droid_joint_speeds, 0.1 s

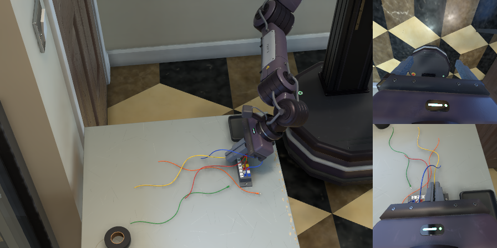R joints 42 40 -17 60 -34 -92 113, 594 -579 792, 0 -68 -73, -100 0 0, 3. L joints 6 -6 -40 106 -1 -115 42, 373 -40 729, 0 0 -100, 0 -100 0, 110. Torso joints 598. Camera 1499 -744 2027, -64 4 -77, 9 100 -3

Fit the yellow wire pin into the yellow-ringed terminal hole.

[-0.02, -0.03, 0.01, 0.05, 0.01, -0.04, 0.01, 0.97, 0.00, 0.00, 0.00, 0.00, 0.00, 0.00, 0.00, 0.00, 0.000]
